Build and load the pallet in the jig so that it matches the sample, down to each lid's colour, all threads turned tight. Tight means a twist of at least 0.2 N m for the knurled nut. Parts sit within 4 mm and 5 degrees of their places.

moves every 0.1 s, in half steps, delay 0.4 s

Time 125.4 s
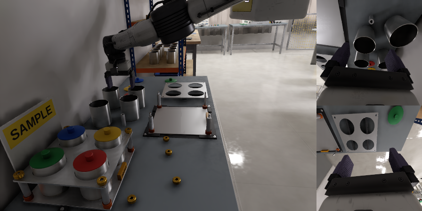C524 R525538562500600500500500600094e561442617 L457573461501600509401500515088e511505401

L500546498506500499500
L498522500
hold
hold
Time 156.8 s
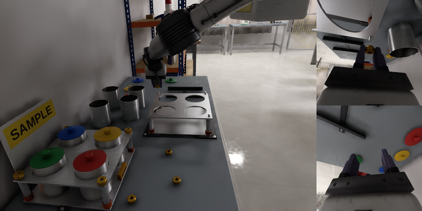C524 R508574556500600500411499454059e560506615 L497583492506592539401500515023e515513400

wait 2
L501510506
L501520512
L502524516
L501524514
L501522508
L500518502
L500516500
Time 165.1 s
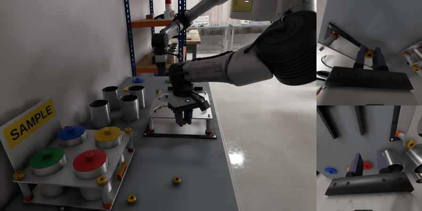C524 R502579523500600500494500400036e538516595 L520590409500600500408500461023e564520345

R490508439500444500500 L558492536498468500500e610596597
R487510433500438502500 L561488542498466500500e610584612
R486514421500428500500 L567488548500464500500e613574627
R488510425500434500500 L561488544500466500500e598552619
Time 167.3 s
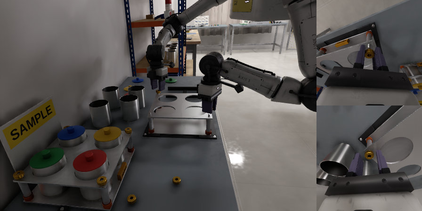C524 R497590493500600500578500437036e523519567 L546589427500600500438500422023e618560391

hold
hold
R498500502500500500482
hold
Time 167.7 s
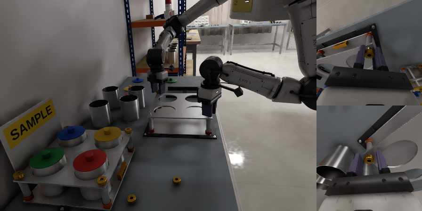C524 R497593493500600500578500437036e523521566 L546593426500600500438500422023e621560396

hold
R500500500
hold
R500500500
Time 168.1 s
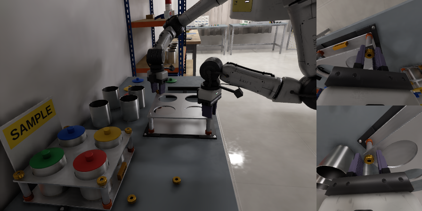C524 R497593493500600500578500437036e523521566 L546593426500600500438500422023e621560396

R500500500500524500500 L500502502500526500500e500500500
R500500500500568500494 L498502502500572500500
R500500500500600500500 L498502502500606500500
R500500500500608500500 L498502502502614500500e445474397
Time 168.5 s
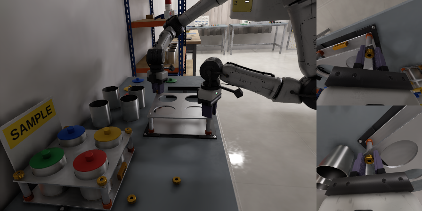C524 R497593493500600500578500437023e523521566 L546593426500600500438500422023e621560396

R500500500500610500500 L498502500502614500500e435466396
R500500500500612500500 L498502500500616500500
R500500500500616500500 L498502500500620500500
R500500500500616500500 L498502500500622500500e431460429
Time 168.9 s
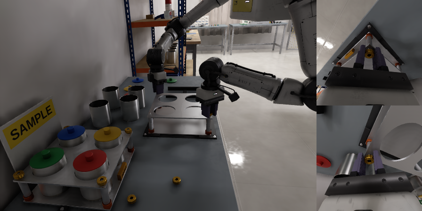C524 R497593493500600500538500407023e526524566 L546593426500600500407500464023e617559388

R500500500500616500500 L496502500500622500500
R500500500500616500500 L496502500500622500500
R500500502500618500500 L496502500500622500500
R500500502500618500500 L496502500500622500500
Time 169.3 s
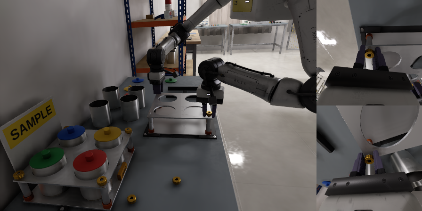C524 R497593493500600500459500409023e531531566 L546593426500600500410500544023e605552370

R500500502500616500500 L496502502500622500500
R500500500500616500500 L496500502500622502500
R500500500500616500500 L496500502502622500500
R500500500500616500500 L496500502502624500500
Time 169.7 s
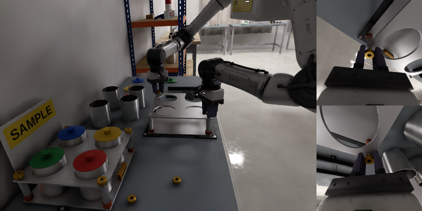C524 R497593493500600500405500470023e537538564 L547593426500600500476500597023e592544359

R500500500500618500500e534532475 L498500502500624500500
R502500500500618500500 L498500504500622502500
R502500500500616500500 L498500504502622500500
R502500500500616500500 L498500504502622500500
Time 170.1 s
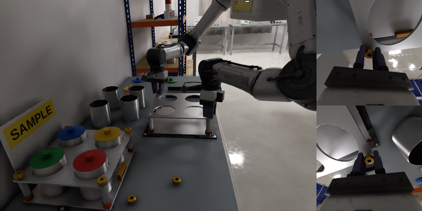C524 R497593493500600500414500550023e544545560 L546593426501600500558500582023e581537353

R502500500498616500500 L500500504502622500500e455470494
R502500498498616502500 L500500504500622500500
R502500498500618500500 L500500504500622500500
R502500498500618500500 L500500504502622500500
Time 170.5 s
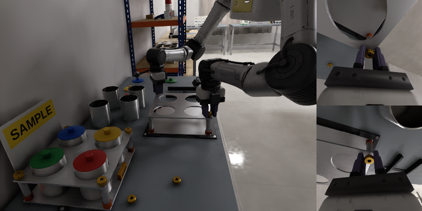C524 R497593493500600501490500599023e553554552 L546593426500600500600500498023e570530350

R502500498498616500500 L502500502502622500500
R502500498498616500500e538514438 L502500502500624500500
R502500498500616500500 L502500502500622500500
R500500498500616500500 L502500502500622500500
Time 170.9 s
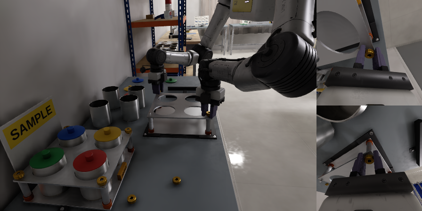C524 R497593493500600500559499580023e560558544 L546593426500600499571500430023e564526350

R500500498500616502500e531502429 L502500502500620500500
R500500498500616502500e526498435 L504500500500620500500
R500500498500616500500e516498456 L504500500500620500500
R500500498500616500500e508498479 L502500500500620498500
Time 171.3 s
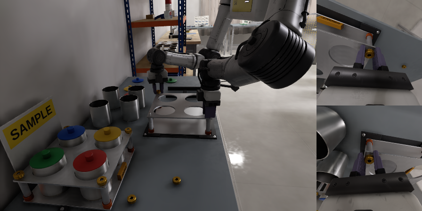C524 R497593493500600500600500500023e570561527 L546594426500600500481500402023e554520350

R500500498500600500500e502500496 L502500500500602498500
R500500498500558500500 L502500498500560500500
hold
hold
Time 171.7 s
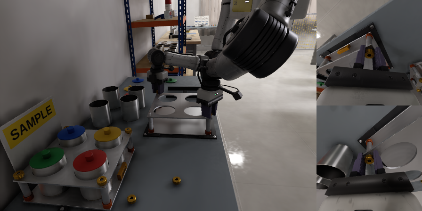C524 R497593493500600500567500426023e573561518 L546594427500600500413500451023e546514352

R500500498500500502510 L502500498500498500510
R500500498500500502509
hold
hold
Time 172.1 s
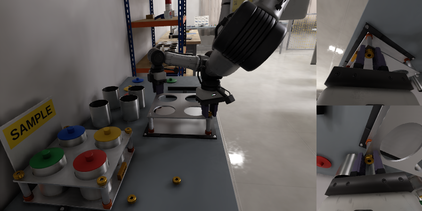C524 R497593493501600500546500411023e573561517 L546594427500600500403500475023e544512353

hold
hold
R500500500500496500500 L498498500500496500500
R500500500500462500500e489502531 L500500500500462500500
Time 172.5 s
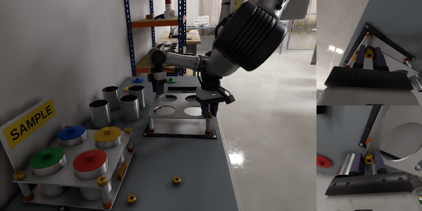C524 R497593493500600500546500411033e574561517 L546594426500600500403500475029e544512353

R500500500500416500500 L500500500500418500500
R500500504500388500500 L500500502500388500500
R500500502500382498500e465496574 L500500502500382500500
R500500500500382498500 L500500500500382500500
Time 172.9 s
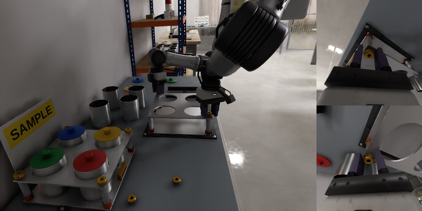C524 R497593493500600500549500413032e574561517 L546593426500600500404500472033e544512352

R498500500500382500500 L500500500500382500500
R500500500500382500500e460484564 L500500500500382500500
R500500500500382498500 L500500500500380500500
R500500502500382498500 L498500500500382500500
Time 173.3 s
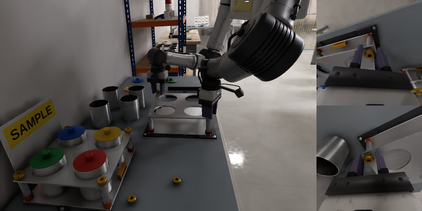C524 R497593493500600500596500472032e568561530 L546593426500600500451500413033e551517351

R498500500498382498500 L500500500500382500500
R500500500498382498500e457468551 L502500500500382500500e530520501
R500500500500382500500 L500500500500382500500
R498500500500382500500 L498500500500382500500
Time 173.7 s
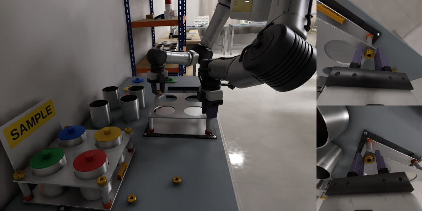C524 R497593493500600501584500554032e560558544 L546593426500600500534500406033e559523349

R500500500500382500500 L500500500500380500500
R500500500500382498500 L502500500500380500500
R500498500500382498500 L500500500500382500500
R500498500500382500500 L500500500500382500500
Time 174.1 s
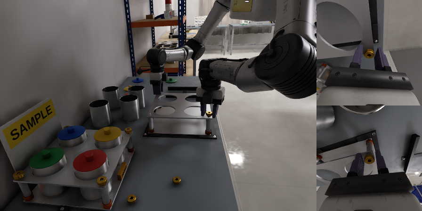C524 R497593493499600500515500599032e551552554 L546593426500600500593500463033e566527349

R500500500500382500500 L500500500500382500500
R500500500500382500500 L500500502500382500500
R498500500500382498500 L500500500500382500500
R500500500500382498500 L500500500500382500500e542528518
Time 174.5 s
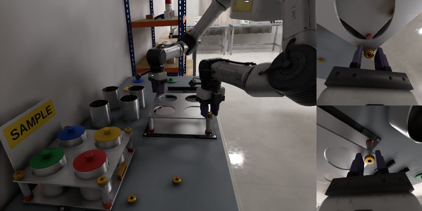C524 R497593493500600500436500577032e543545560 L546593426500600500589500546033e574532351

R500500500500382500500 L500500500500382500500
R500498500500382500500e467458511 L500500500500382500500
R500498500500380500500 L502500500500382500500
R500500500500380500500 L500500500500382500500
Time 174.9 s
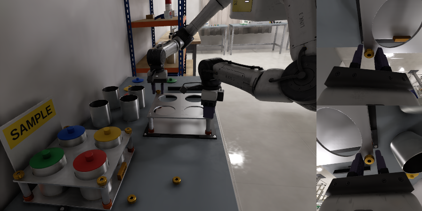C524 R497593493500600500400500502032e536538564 L546593426500600500524500597033e583538354

R500500500500382498500 L500500500500382500500
R500500500500382498500 L500500500500382500500
R500500500500382500500 L500500502498382500500e561538564
R500500500500382500500 L500500502498382500500
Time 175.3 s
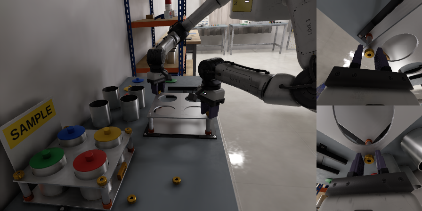C524 R497593493499600500433500426032e530529566 L546593426500600500443500582033e593545359

R500498500500380500500 L500500500500382500500
R500498500500382500500 L500500500500382500500e559530591
R500500500500384500486 L500500500498384500486
R500500500500420498500 L500500500498420500500
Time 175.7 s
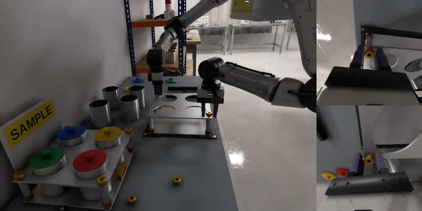C524 R497594493500600500521500402032e523521566 L546593426500600500400500501033e609554375

R498500500500464500500 L500500502500466500500
hold
R500500498500500500500
hold
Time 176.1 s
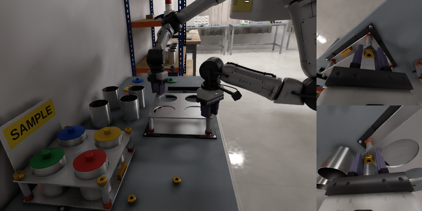C524 R497593493500600500583500444031e519515565 L547593426501600500427501432033e620560393

R500500498500502500494
hold
hold
hold
R500500498500502500500 L500500500500502500500
